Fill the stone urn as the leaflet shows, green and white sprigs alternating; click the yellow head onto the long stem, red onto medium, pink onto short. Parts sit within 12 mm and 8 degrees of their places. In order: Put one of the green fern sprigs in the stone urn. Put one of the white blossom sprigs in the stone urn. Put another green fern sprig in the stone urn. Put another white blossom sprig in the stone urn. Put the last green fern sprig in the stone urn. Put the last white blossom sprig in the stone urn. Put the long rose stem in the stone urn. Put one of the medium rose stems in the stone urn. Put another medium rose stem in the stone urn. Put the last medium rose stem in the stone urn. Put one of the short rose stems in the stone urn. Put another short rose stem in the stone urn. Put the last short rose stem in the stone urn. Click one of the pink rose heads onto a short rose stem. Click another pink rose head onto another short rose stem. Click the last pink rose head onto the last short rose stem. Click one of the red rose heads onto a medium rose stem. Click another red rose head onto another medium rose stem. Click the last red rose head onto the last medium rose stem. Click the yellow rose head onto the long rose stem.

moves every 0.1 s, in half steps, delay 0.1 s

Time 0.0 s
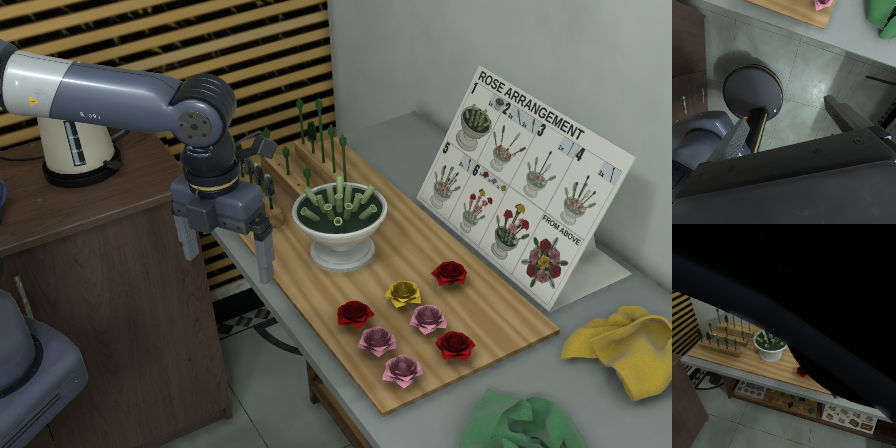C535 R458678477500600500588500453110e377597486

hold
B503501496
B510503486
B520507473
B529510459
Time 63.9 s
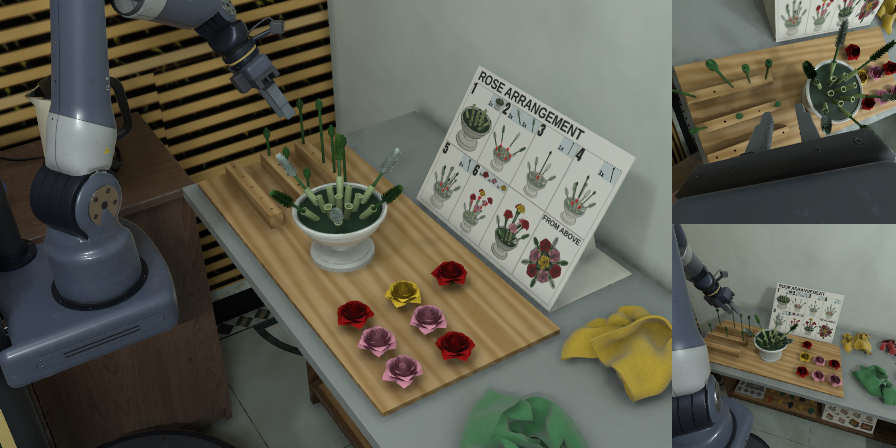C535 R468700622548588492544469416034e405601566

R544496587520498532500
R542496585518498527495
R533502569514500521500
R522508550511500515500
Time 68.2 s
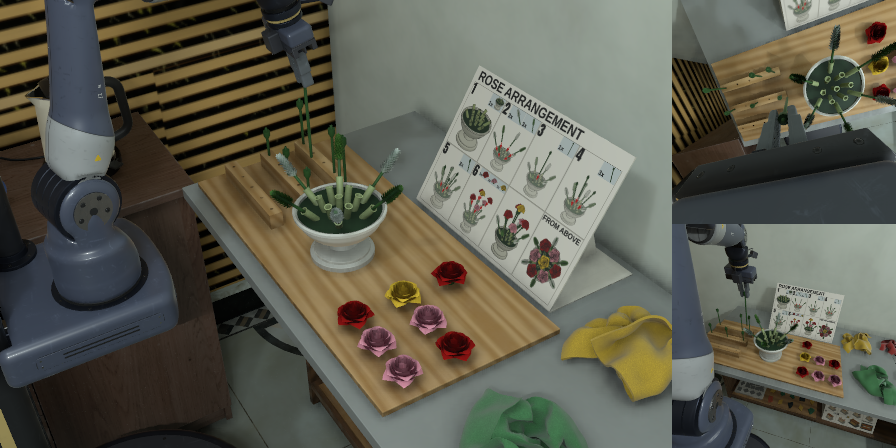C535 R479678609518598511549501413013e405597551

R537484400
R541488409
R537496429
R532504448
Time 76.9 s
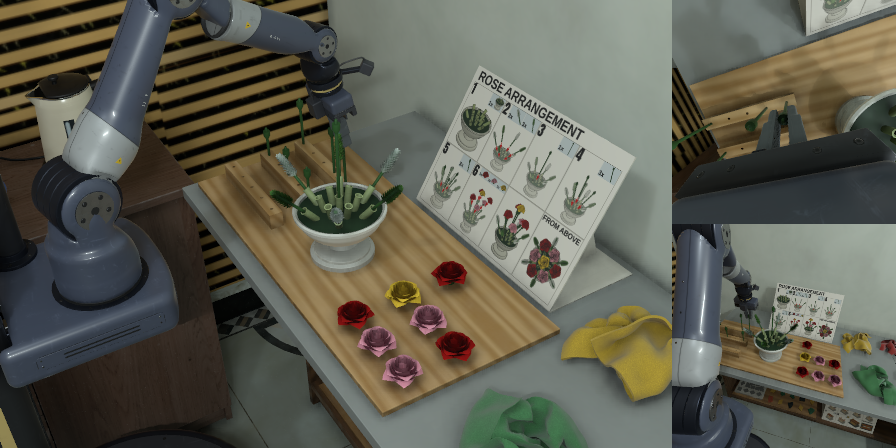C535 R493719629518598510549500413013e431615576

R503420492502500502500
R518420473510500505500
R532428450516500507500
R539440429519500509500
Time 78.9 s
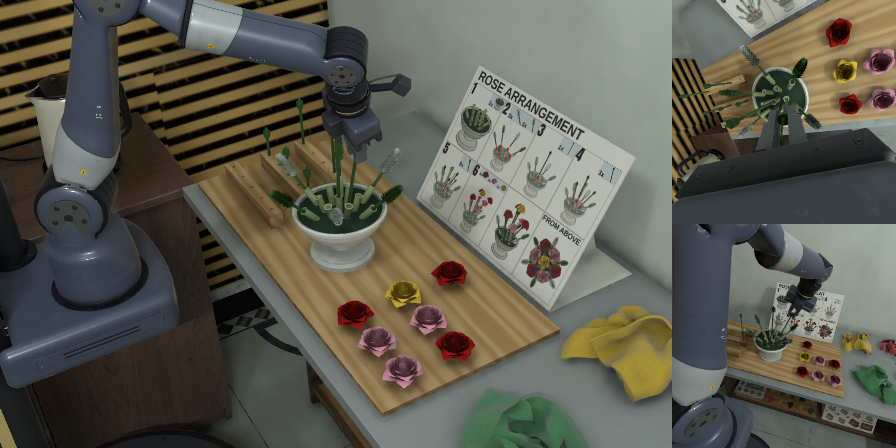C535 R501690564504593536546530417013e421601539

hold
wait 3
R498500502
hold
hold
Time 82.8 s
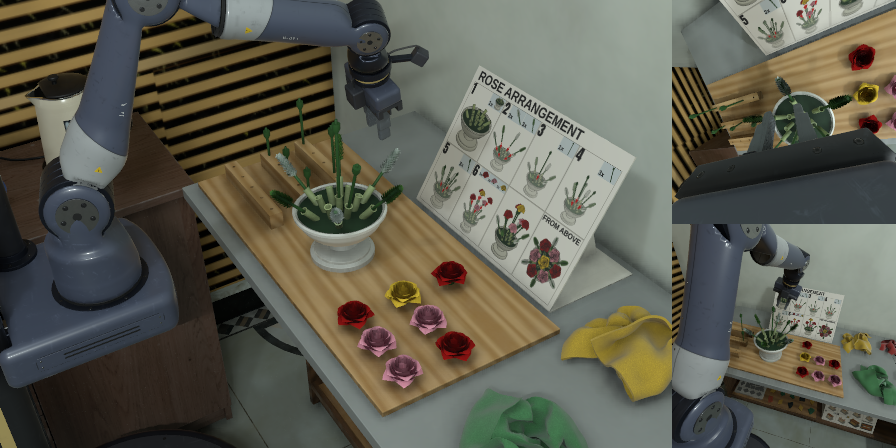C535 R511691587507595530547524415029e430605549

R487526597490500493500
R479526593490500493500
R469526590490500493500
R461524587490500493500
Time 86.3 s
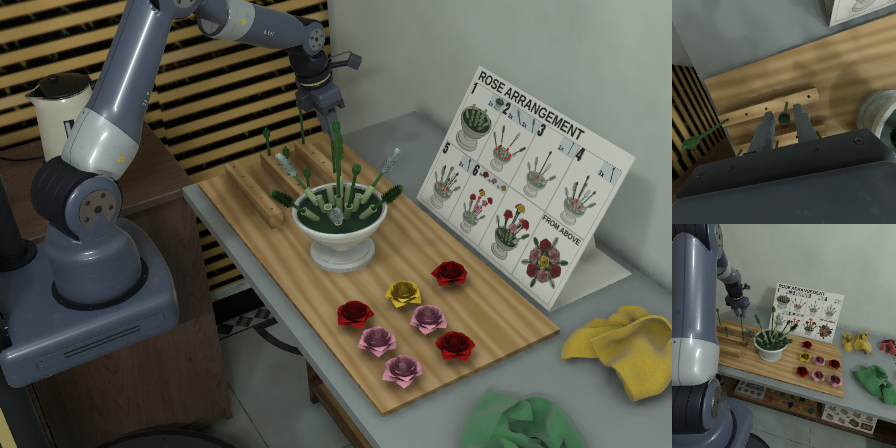C535 R487723639518598510549500413024e429617582

R500500498
hold
hold
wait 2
R498470496
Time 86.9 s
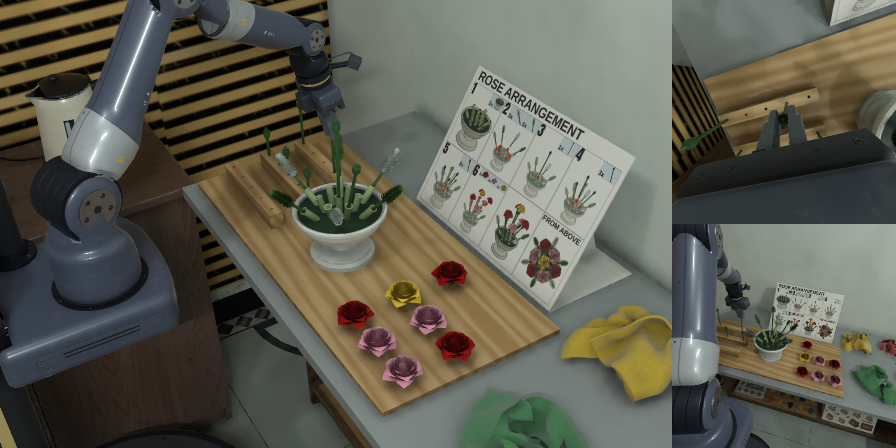C535 R487723639518598510549500413013e430617582

R498440496
R500420496
R505418492
R528422474
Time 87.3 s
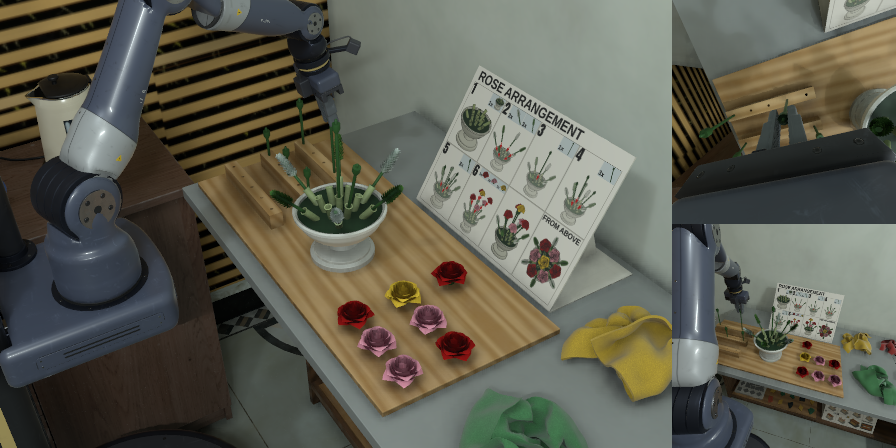C535 R487713639518598510549500413013e427614579

R552432454498500500500
R567444439494500504500
R571454431487500507500
R562462420481500509500
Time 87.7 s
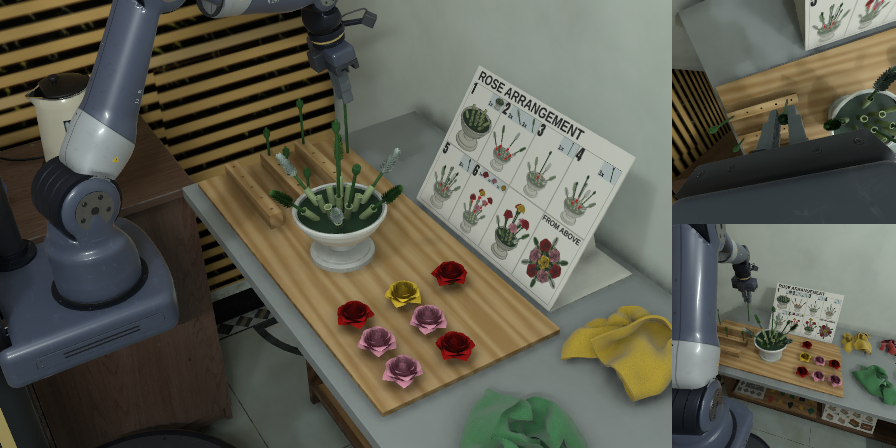C535 R497698631517598508549499413013e428611572

R547462409477500510500
R517462401477500512500
R489468403477500512500
R474480420481500509500
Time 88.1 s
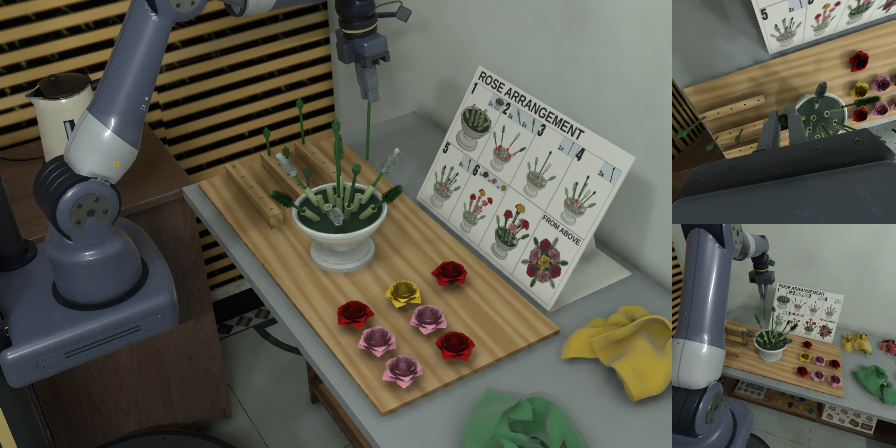C535 R507690612508599493550490414013e434613569

R468494445487502507500
R474506468
R485514485498500502500
R495514492
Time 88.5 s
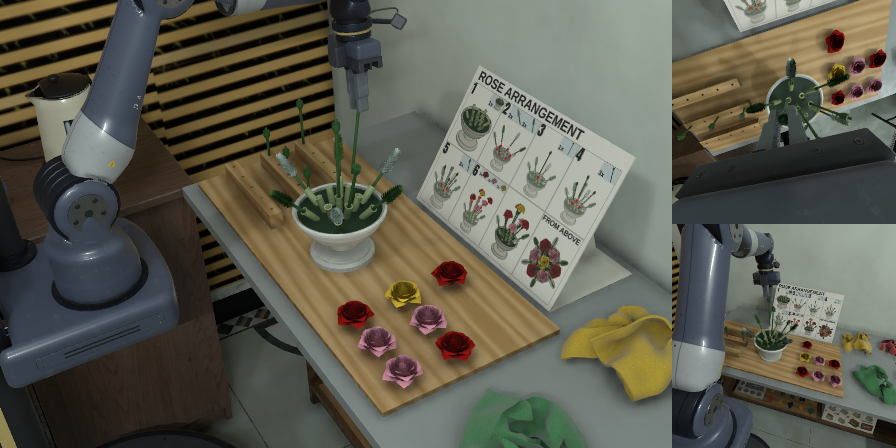C535 R502688599503599484550484415013e431609564

R496512496
hold
hold
hold
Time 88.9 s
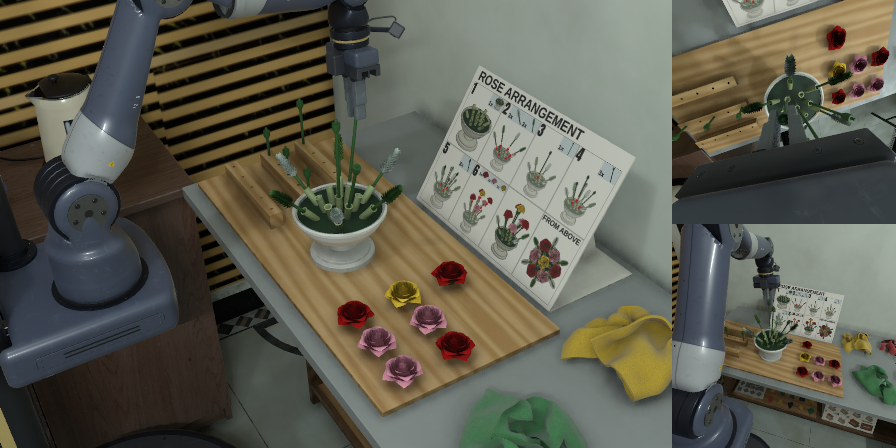C535 R501691598503599483550484415013e431609564

R498508496
R497516492
R495522490
R495526490
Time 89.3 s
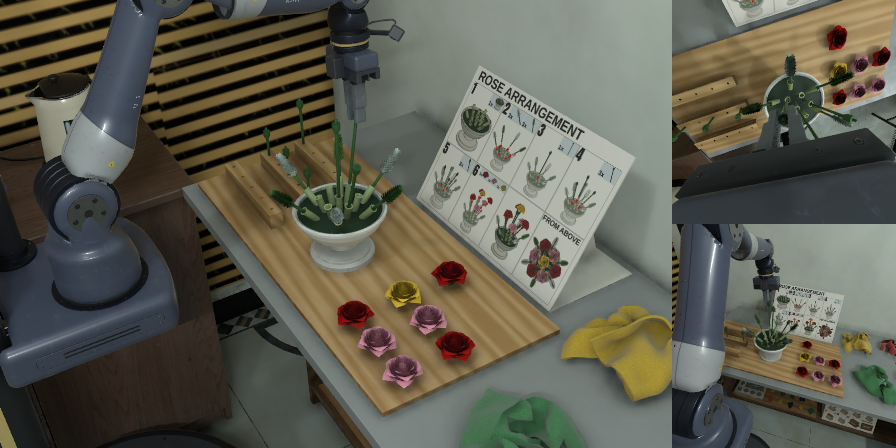C535 R501693598503599483550484415013e431609564

R495528490
R495526490
R495520492
R496514494
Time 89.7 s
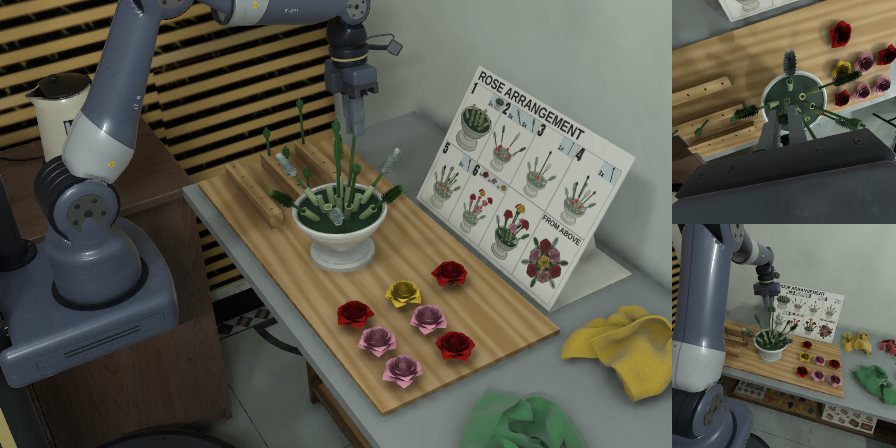C535 R500699596503599483550484415013e431609564

hold
hold
R498504498500500502510
R498502498500500502507
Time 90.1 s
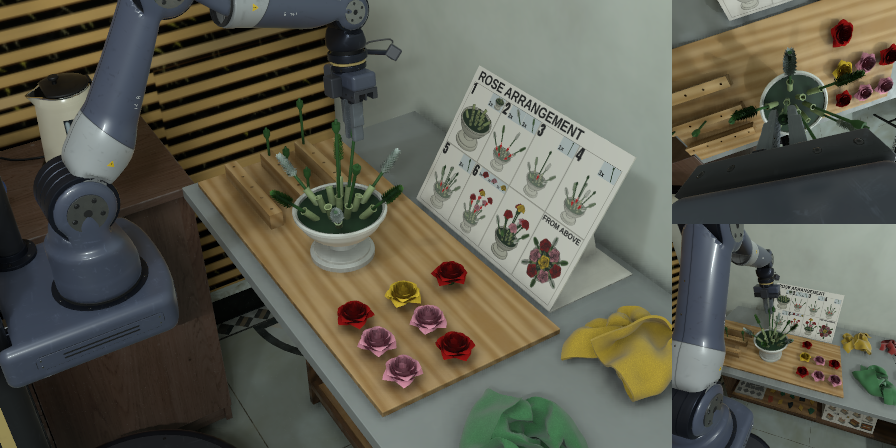C535 R500700595503599484550484415013e431609564

hold
hold
hold
R504472506500500500509
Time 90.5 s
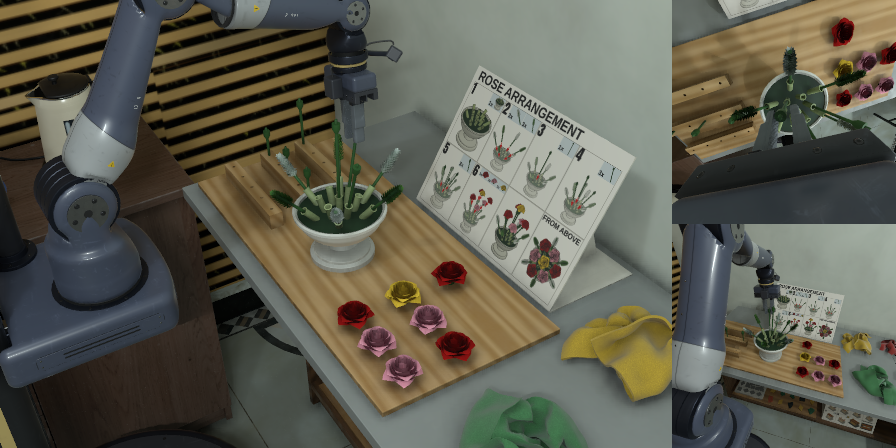C535 R500700595502599484550485415020e431610564

R507446519
R501440538
R490448557
R476474576502500498500
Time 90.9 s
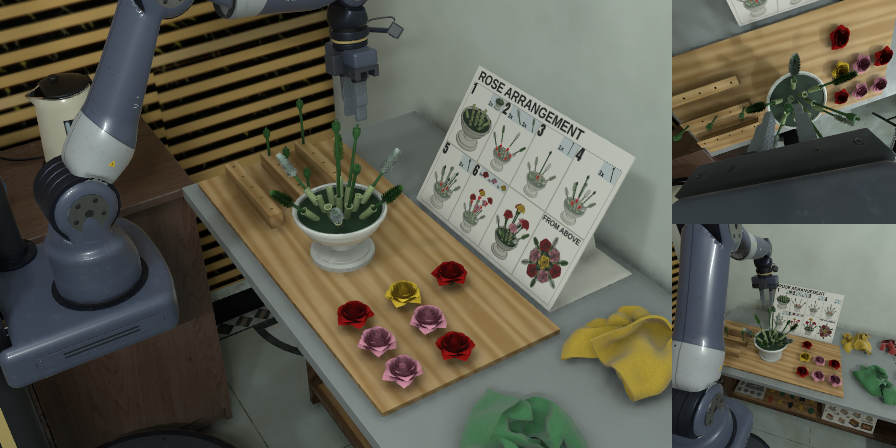C535 R500690602502599484550485415029e431610565

R463502590504500498500
R457518595508500495500
R457526593513500493500
R457530591515500491500
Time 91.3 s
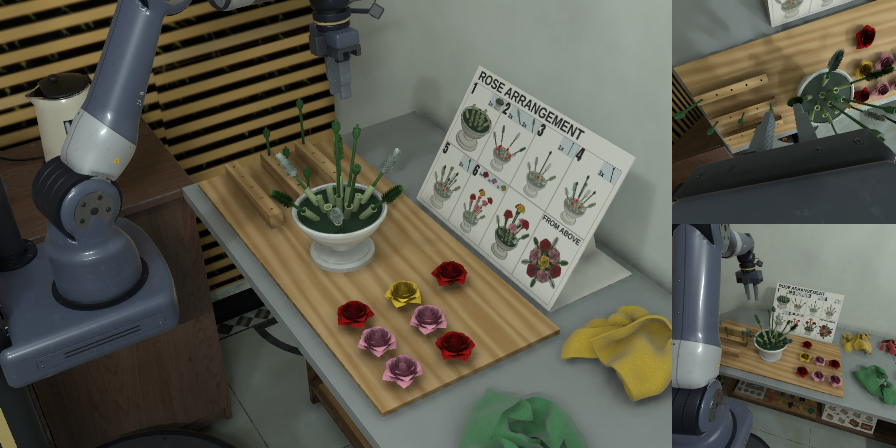C535 R492691622505599488550487414029e429612573

R457532591517500491500
R455530591519500489500
R455530591519500489500
R457530591517500491500
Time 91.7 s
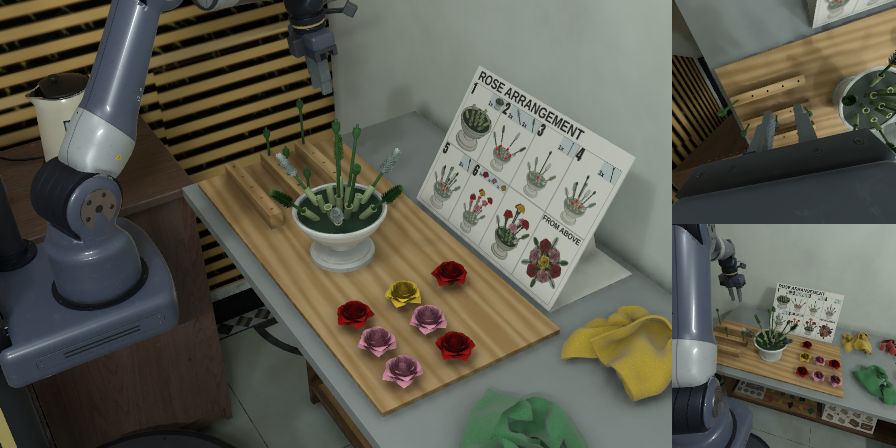C535 R483698642513599500549493413029e425613579

R459532591517498491500
R459532587513498493500
R462530577508500497500
R470528560
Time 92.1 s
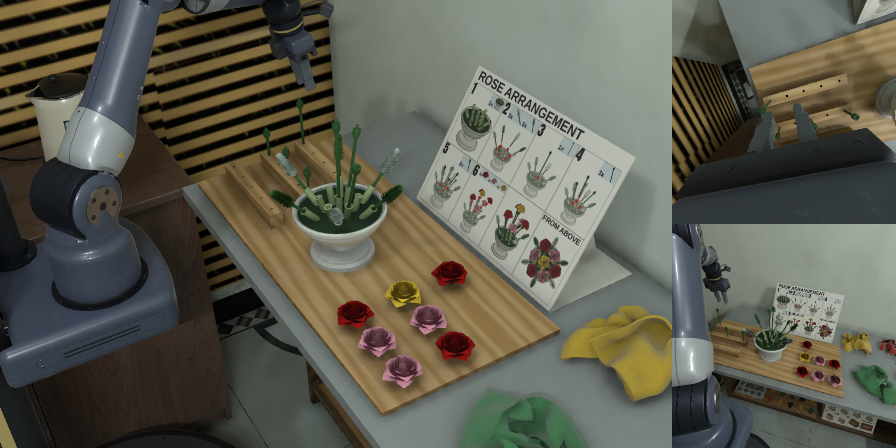C535 R474706662518598509549499413029e421617588

R479524541
R488520521
R496518506
R498514498
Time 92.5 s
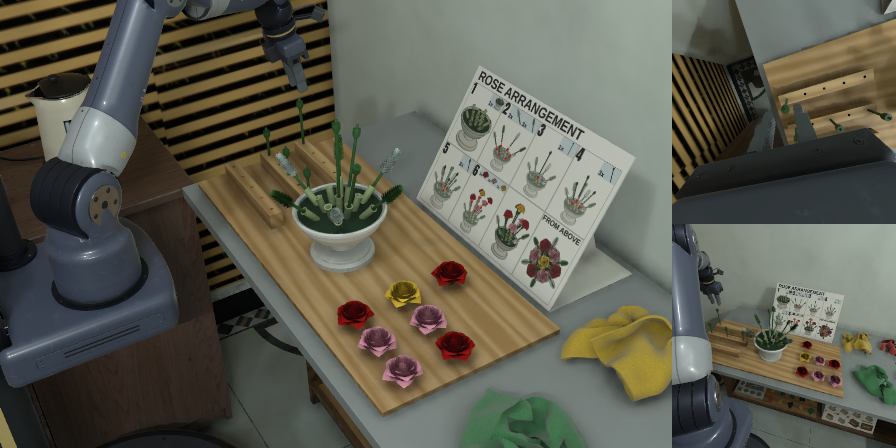C535 R470711671518598510549500413029e421622595

R500510498
R500504498
hold
hold
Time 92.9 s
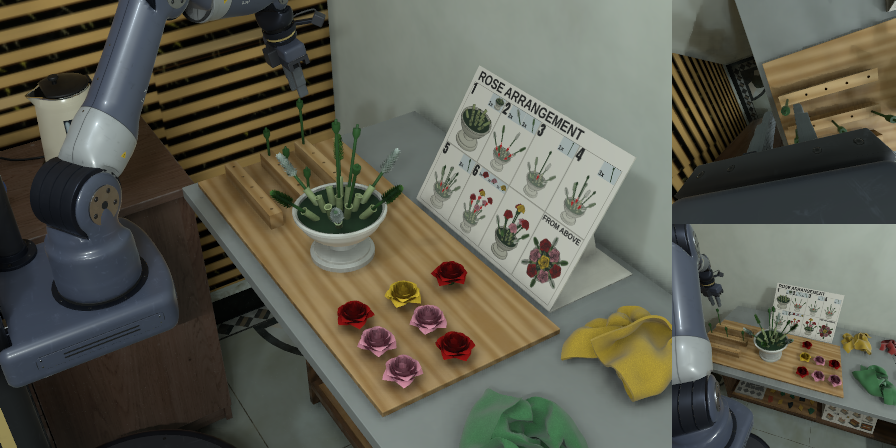C535 R470713671518598510549500413029e421623596

hold
R498514498
R498530498
R500538496
R500536496
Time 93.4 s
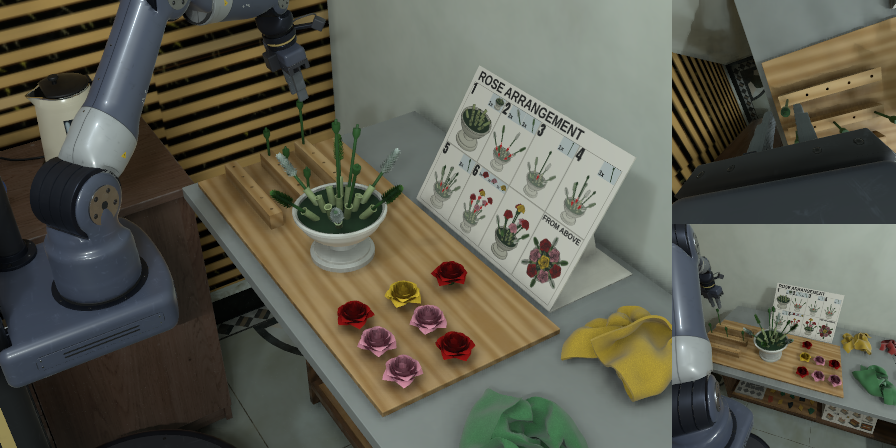C535 R469717671518598510549500413029e422624597

R500528496
R500516498500500500471
R498506498
R498502498
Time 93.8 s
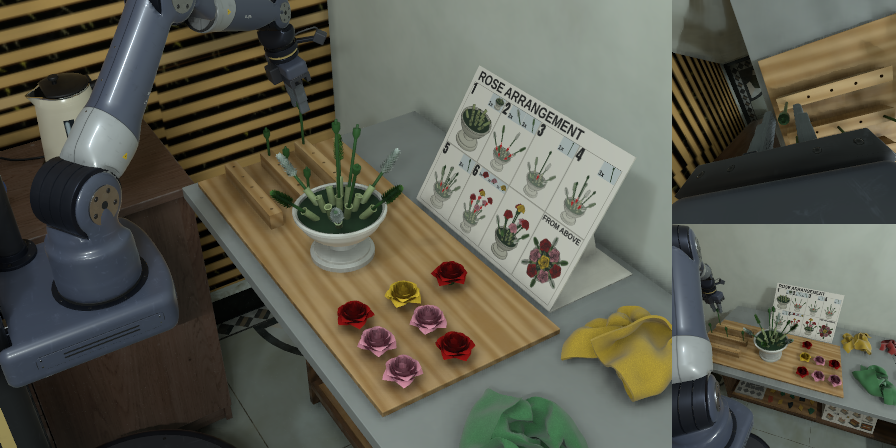C535 R470723670518598510549500413024e423627598

hold
hold
hold
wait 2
R500470498
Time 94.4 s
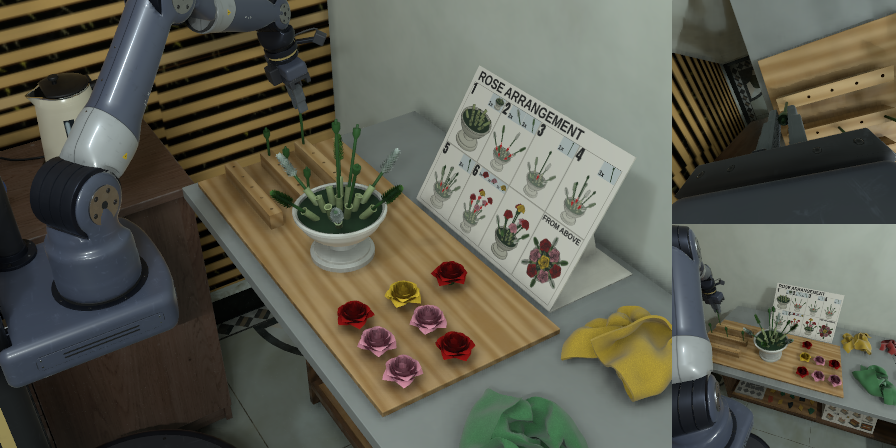C535 R470724671518598510549500413013e423627599

R500440496
R500418494
R501416486500500498500
R507422458500500496500
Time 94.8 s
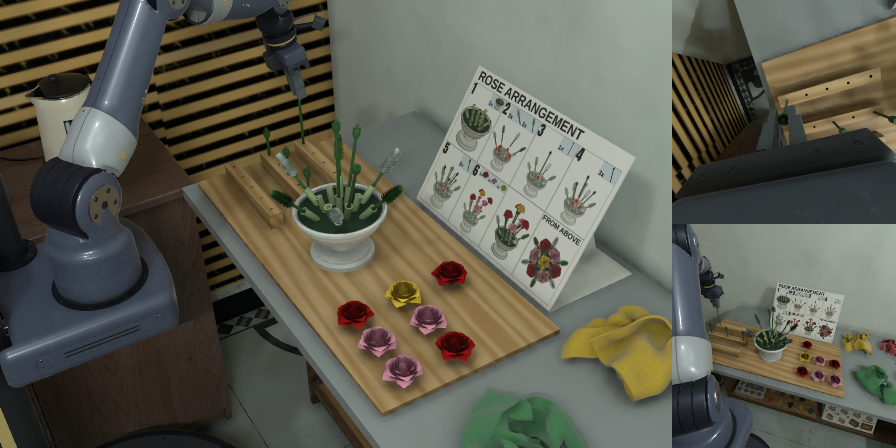C535 R470713670518598510549500413013e421623595

R511434427499500492500
R509450404499500486500
R504464394499500480500
R498472388500500478500
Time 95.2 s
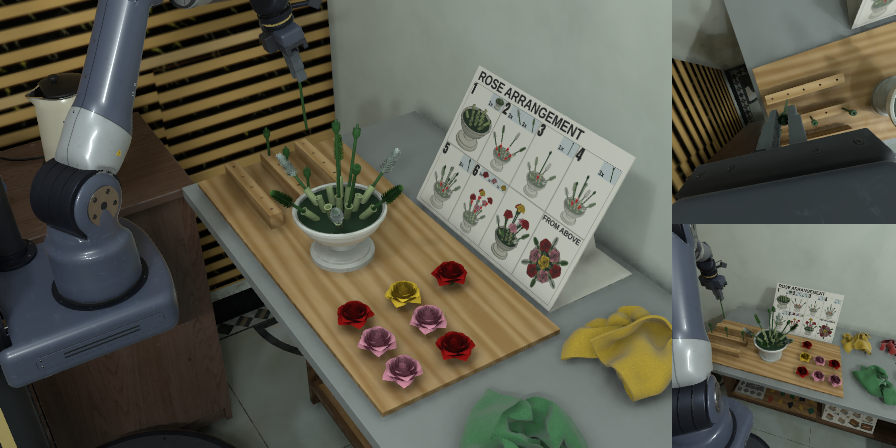C535 R472699657524596510549497413013e416612583

R496476387500502478500
R494480389498502478500
R492482389497500480500
R496482389499500484500
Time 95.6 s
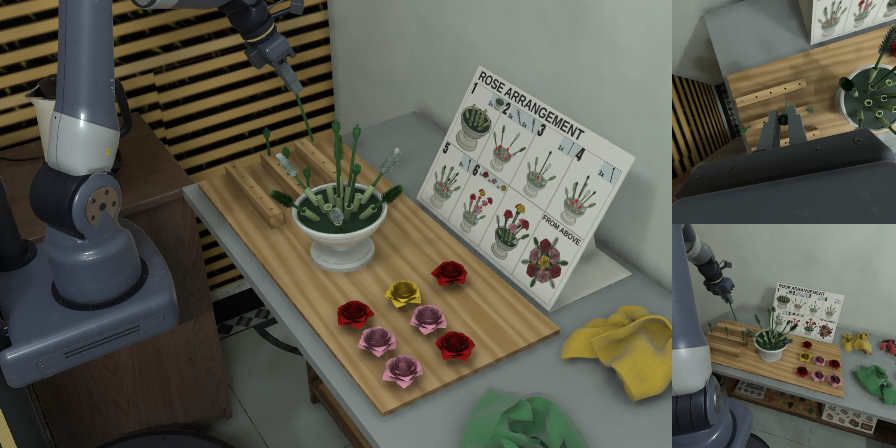C535 R471694633540591510547489413013e406600564

R498482388499500490500
R502482390498500494500
R502482388
R502482390
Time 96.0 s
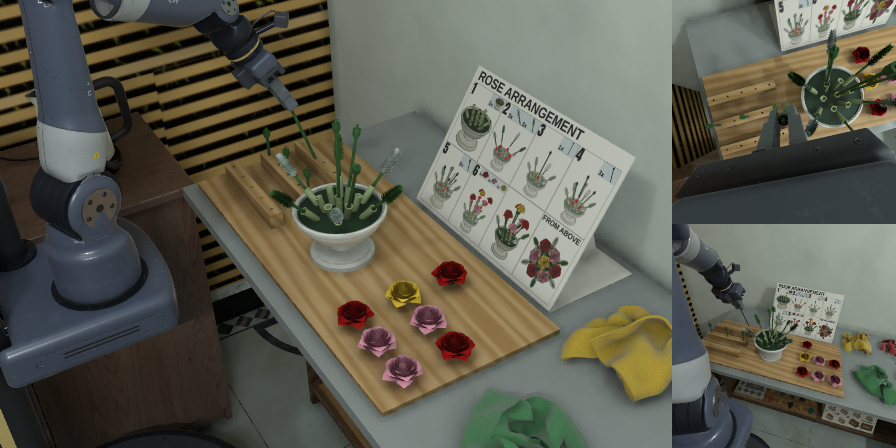C535 R470690608548587510547484413013e396595546

R500486398
R498492416
R501500438
R503510462
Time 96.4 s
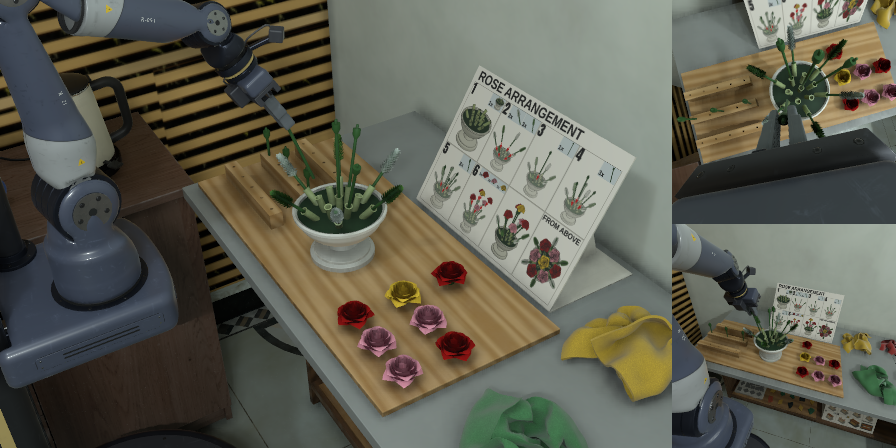C535 R470687587549587511547484413013e384595534

R505516482
R504514494
R504510498
R502506500
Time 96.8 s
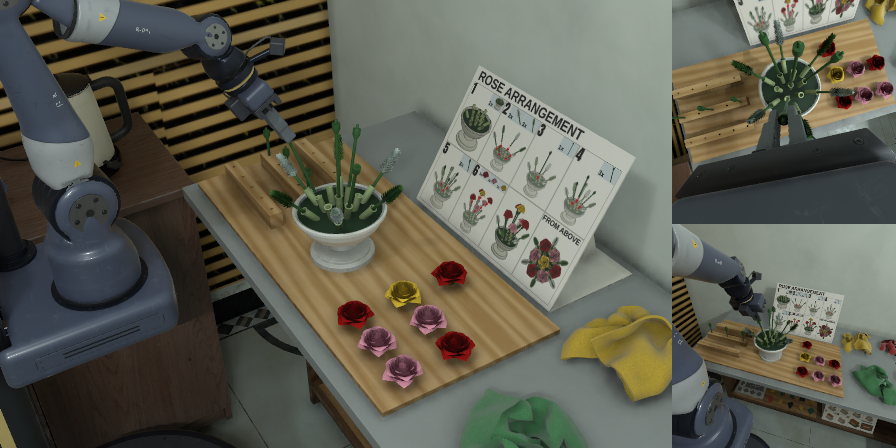C535 R471690581549587510546484413013e383595534

hold
hold
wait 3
R502500500
hold
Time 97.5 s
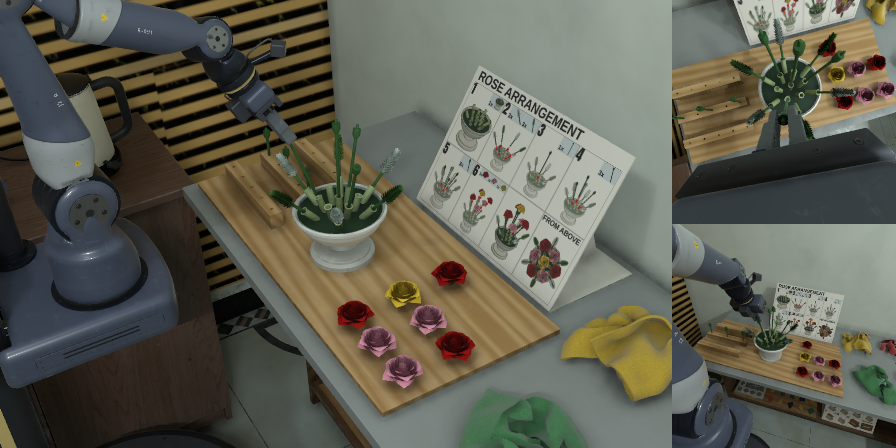C535 R471690581549587510546484413013e384595534

hold
hold
R504504498500500502500
R508508499
R510516499
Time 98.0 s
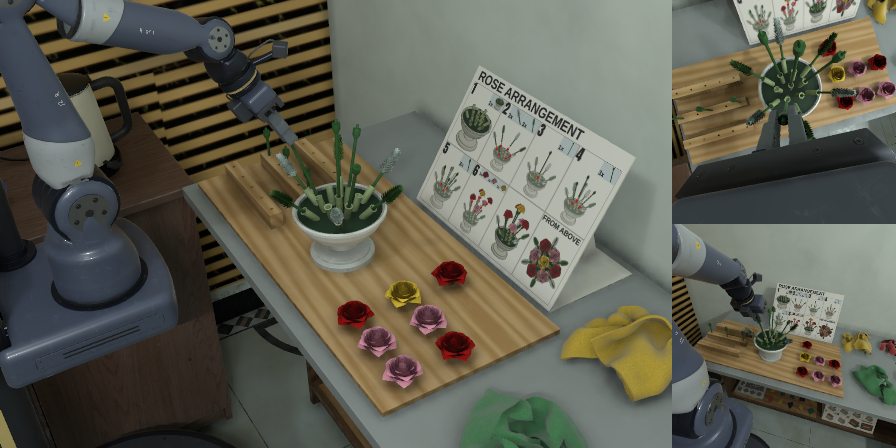C535 R472691581548587510546484413013e384595535

R510524499
R510528499
R510528499
R506522498
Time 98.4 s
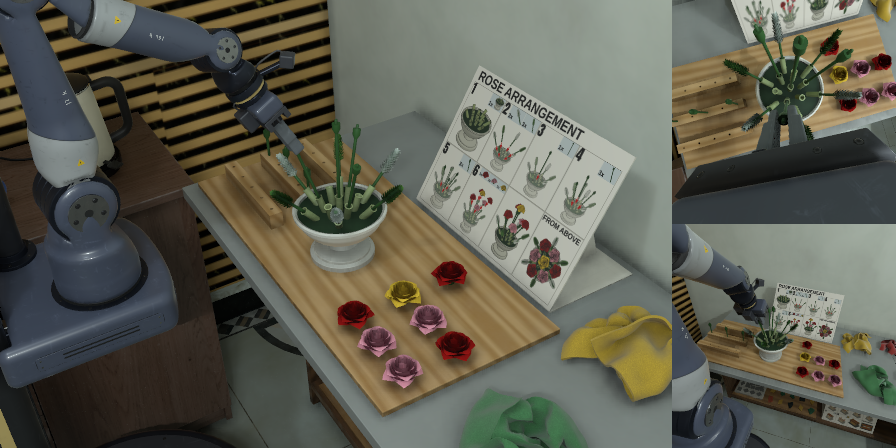C535 R474696581548587510547484413013e389595538

R504514500
R502508500
hold
R500498498
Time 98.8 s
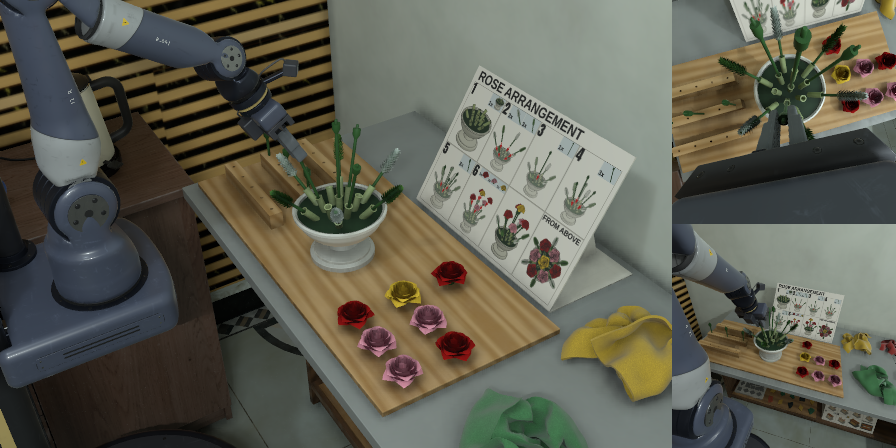C535 R475699582548587510546484413013e392595540

hold
R500498498500500500510
R500498500500500500507
R500498500
hold
